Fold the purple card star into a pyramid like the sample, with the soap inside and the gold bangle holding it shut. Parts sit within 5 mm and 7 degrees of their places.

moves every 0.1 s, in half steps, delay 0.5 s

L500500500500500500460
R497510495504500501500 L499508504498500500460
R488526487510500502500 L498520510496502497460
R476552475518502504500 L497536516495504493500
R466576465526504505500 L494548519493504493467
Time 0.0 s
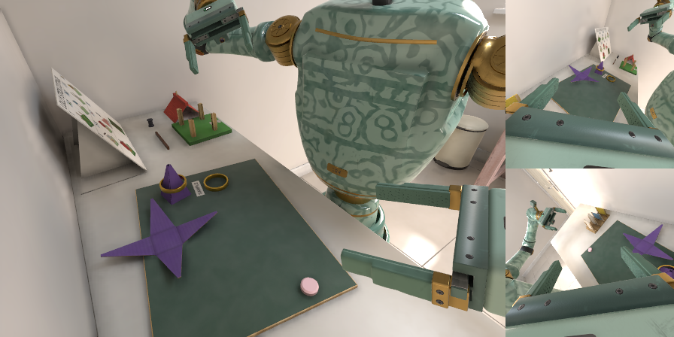C535 R482538393518554418406535502110e455545497 L528560305422529555557499582110e633569304

R459590459529504506500 L493558523492504490500
R458596457533502507500 L493566527492506490500
R458596457533504507500 L492570529490506488500
R456598457533504507500 L492574531490506488500
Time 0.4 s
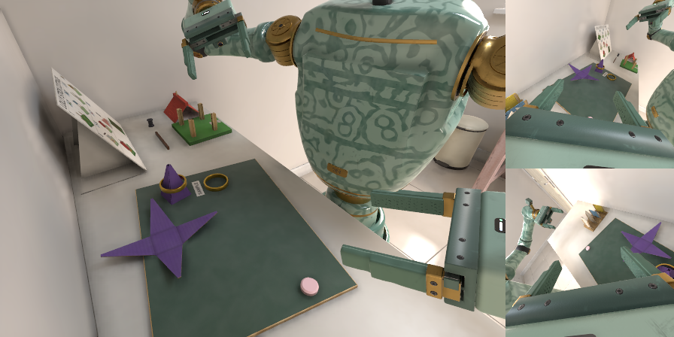C535 R481541391518558421406534503110e453547495 L527563306422531555558500582077e633569304

R455596458533504507500 L494574531490506488500
R455594458533504509500 L494574531490506488500
R455594458533504509500 L492574529488506487500
R455594458533504509500 L492574529490506488500
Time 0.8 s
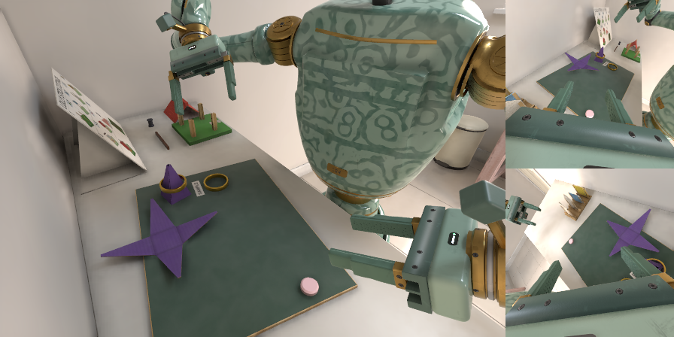C535 R472560382514574435405528512110e448552482 L526576312427539556561500579059e632571305

R455594458533504507500 L492572531490504488500
R457592459533504507500 L492572529490504490500
R457592459533504509500 L495566527490506490500
R455590460531504508500 L496554522492504490500
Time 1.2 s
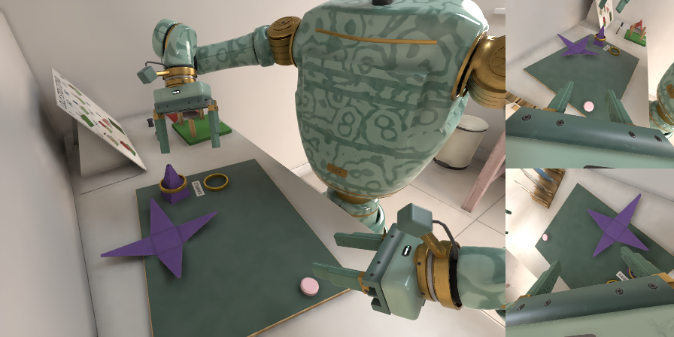C535 R463580373509588454404520520110e445556467 L524592318433550556564500577059e630575306

R460578466527502507500 L497538516493502493500
R469560473521502506500 L498528512495502495500
R481538482513502505500 L498518508
R491518492506502501500 L499508504
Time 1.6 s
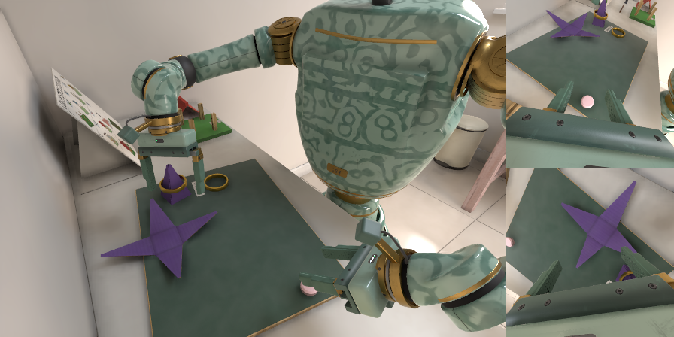C535 R454601364504597477404510525110e445558450 L522608324440559554567500574059e627579307

hold
R500500500
hold
hold
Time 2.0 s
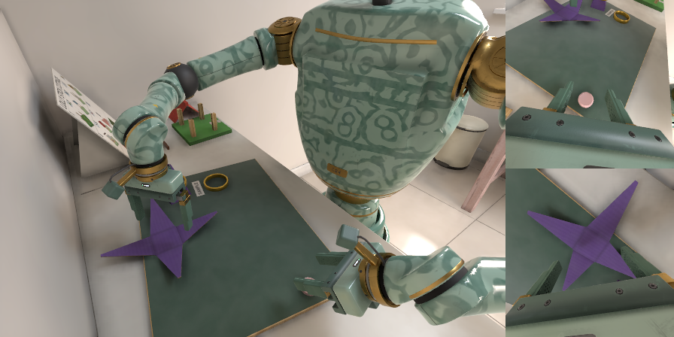C535 R447616357500600495404501528110e449559433 L521616328444564553569500573059e624581307

hold
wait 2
L502498502
R502498502
hold
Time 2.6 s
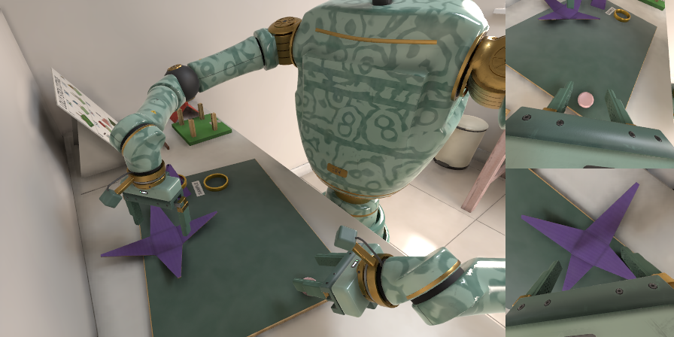C535 R446617356499600497404500528110e450560430 L521616328444564553569500573059e624581307

hold
R500500500
R500510500
R500520498
R500530498
R500534498
R500532500
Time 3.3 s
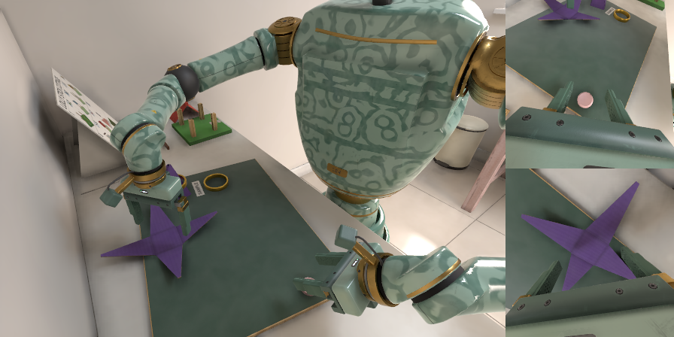C535 R446617357499600497404500528110e450560431 L521616328444564553569500573059e624581307

R500528500
hold
R502504500
hold
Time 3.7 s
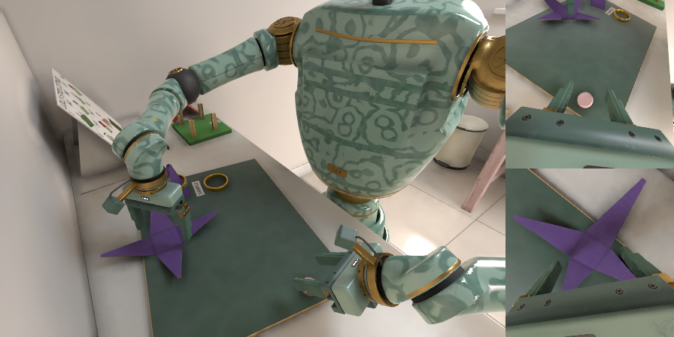C535 R446622356500600497404500528110e450562430 L521616328444564553569500573059e624581308

R500500502500500500488
hold
hold
R502498500
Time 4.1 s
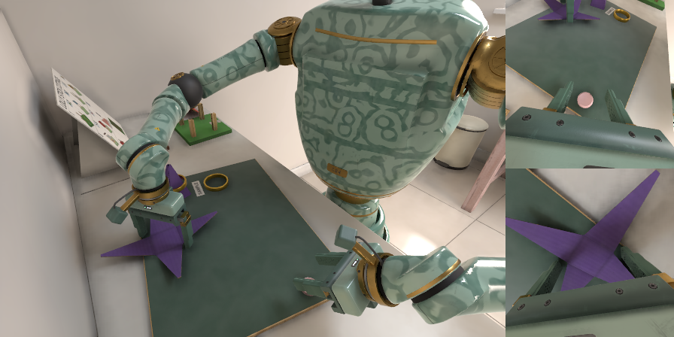C535 R446627356499600497404500528110e452565430 L521616328444564553569500573059e624581308

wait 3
R518500500500496500500
R537500497500492500500
R558500497500488500500
R570498496500484500500
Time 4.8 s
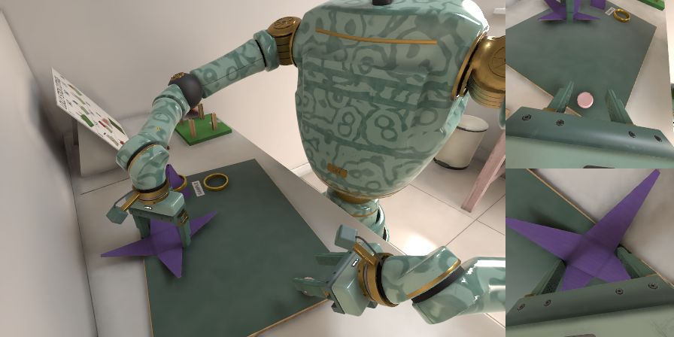C535 R446627356499600497404500528098e451565430 L521616328444564553569500573059e624581308

R576498495500482500500
R576498495500484500500
R575500494500484500500e511514486
R574500496500484500500
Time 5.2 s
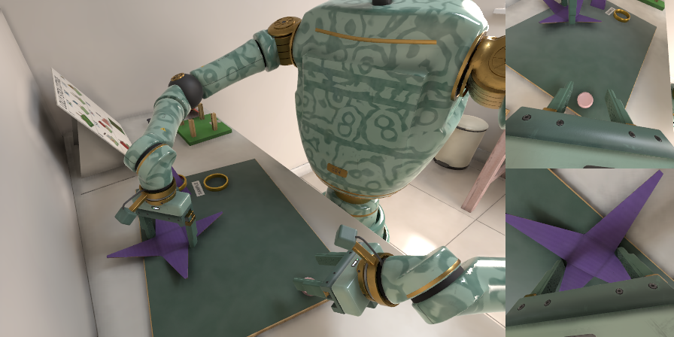C535 R451627356499600497403500525098e452565429 L521616328444564553569500573059e624581308

R576500495500482500500
R576498495500484500500
R576498495500484500500
R572498496500484500500
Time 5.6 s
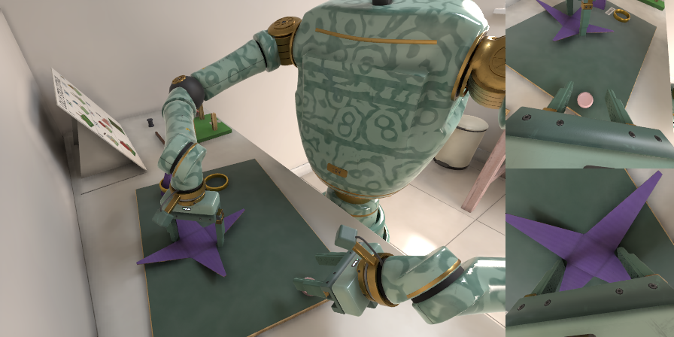C535 R467627355500600496401500513098e453566428 L521616328444564553569500573059e624581308

R566500497500484498500e512490472
R554500496500488498500
R533498498
R514500501500498500500
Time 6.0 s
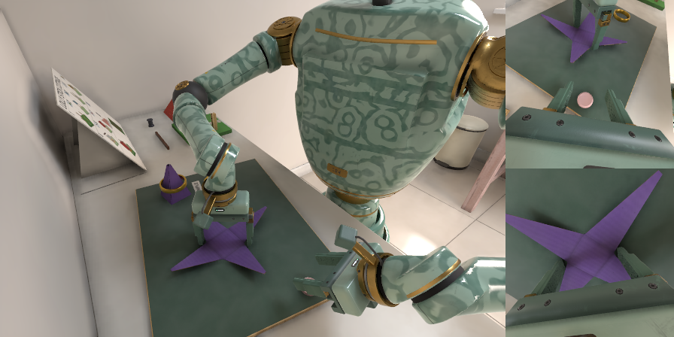C535 R482627354500600496400500501098e455568423 L521616328444564553569500573059e624581307

hold
hold
hold
R500480500500500500510
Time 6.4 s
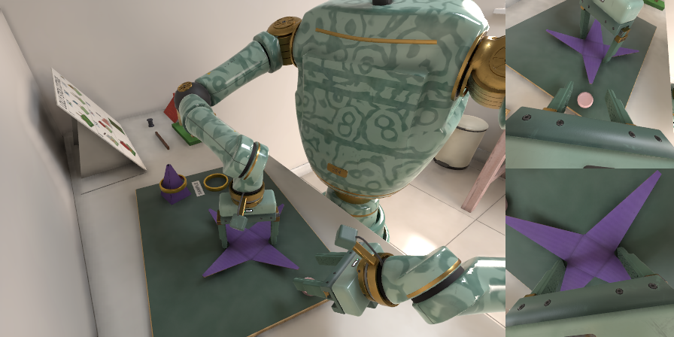C535 R495627353500600496400500491098e458567418 L521616328444564553569500573059e624581307

R500460502500498500460
R497446504498498500460
R495446505495494497460
R488460508489490494460
R483480513484484491460
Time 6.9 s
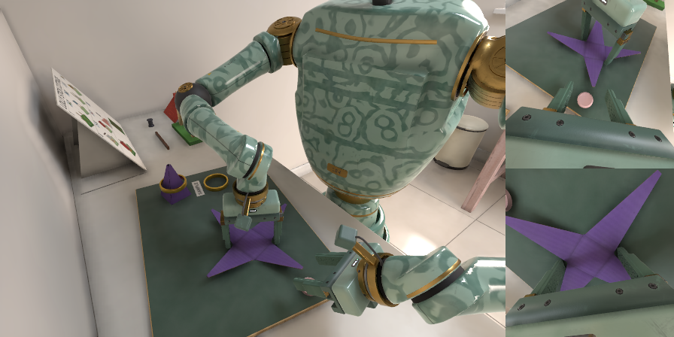C535 R496627353500600496400500490098e459567417 L521616328444564553569500573059e624581308

R478490518478480487467
R476490520474478487500
R474490519474476487500
R476492520476476487500
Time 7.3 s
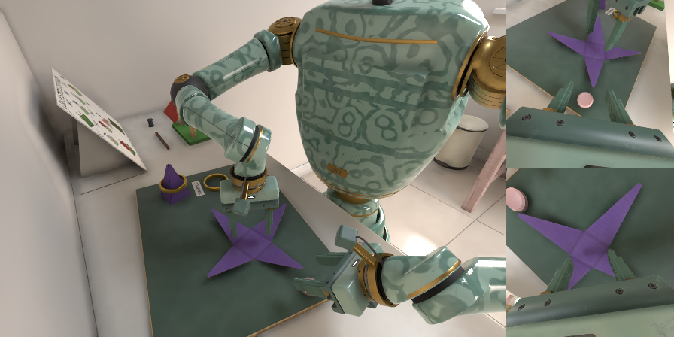C535 R495617353501600494401500488063e456562418 L521616328444564553569500573059e624581308

R475492522476478487500
R475490522476478487500
R475490522474476487500
R475490522474476487500
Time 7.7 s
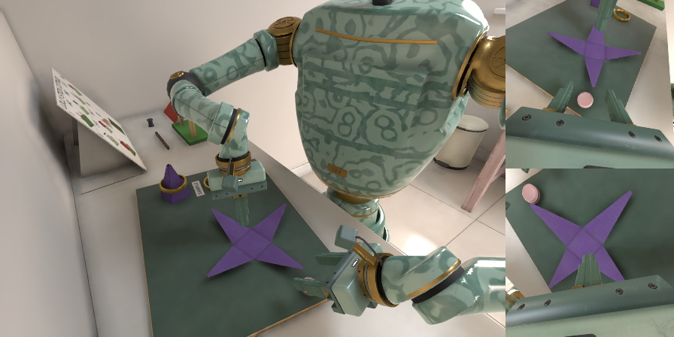C535 R491614357511597480403506475000e451564431 L521616328444564553569500573059e624581308

R475488522474478487500
R475488522476478487500
R477490522476476487500
R477490524474476487500
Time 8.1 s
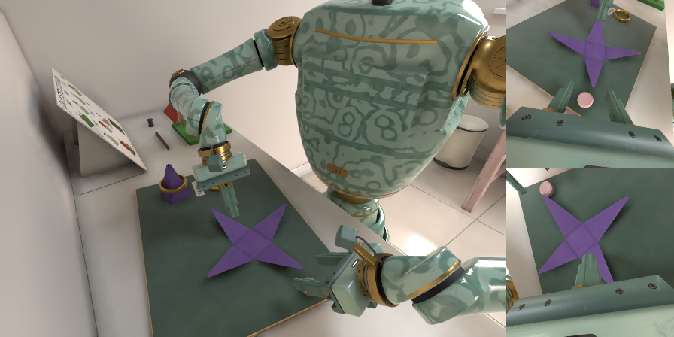C535 R485612361524591467410509457000e448567447 L521616328444564553569500573059e624581308

R475488524474478487500
R475488522476478487500
R480490518480482490500
R487492514485486493500
